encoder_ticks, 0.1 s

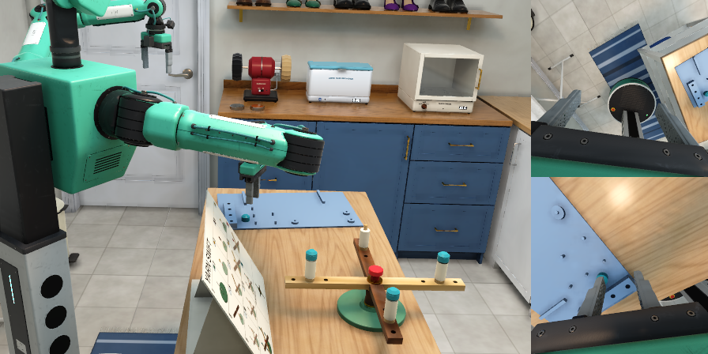R joints 74 65 -90 123 -103 81 -48, 449 -294 118, 0 0 -100, -96 -29 0, 42. L joints 121 43 -102 96 -67 98 -129, 569 251 431, 0 0 -100, 0 -100 0, 110. Torso joints 728. Base. Camera -814 -1265 818, 75 55 -37, 60 -80 4
2891,2792,1019,3443,875,2968,1496,42,3423,2542,883,3136,1281,3159,583,110,728,0,0,2048

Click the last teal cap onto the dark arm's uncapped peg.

2881,2705,1021,3395,860,2974,1531,42,3423,2542,883,3137,1281,3159,584,110,728,0,0,2048
